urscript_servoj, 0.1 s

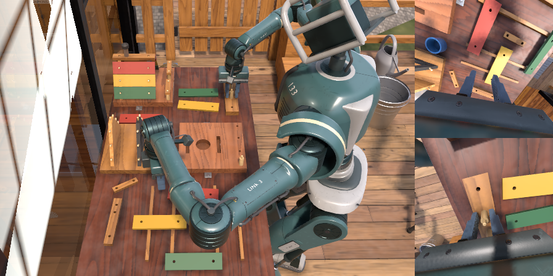R joints 82 66 -100 121 -102 77 -53, 368 -269 40, 0 0 -100, 94 34 0, 25. L joints 89 64 -87 112 -90 92 -103, 421 289 147, 0 0 -100, -48 88 0, 36. Torso joints 389. Base. Camera 70 951 1098, 21 -66 -72, -95 -33 2
servoj([1.4326, 1.1465, -1.7534, 2.1139, -1.7824, 1.3380, -0.9229]) # right
rq_move(197) # right
servoj([1.5548, 1.1126, -1.5174, 1.9517, -1.5672, 1.6084, -1.8001]) # left
rq_move(172) # left
set_torso([0.389])
set_base([0.000, 0.000, 0.0000])

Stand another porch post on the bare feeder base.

rq_move(235) # right
set_base([0.000, 0.000, 0.0001])
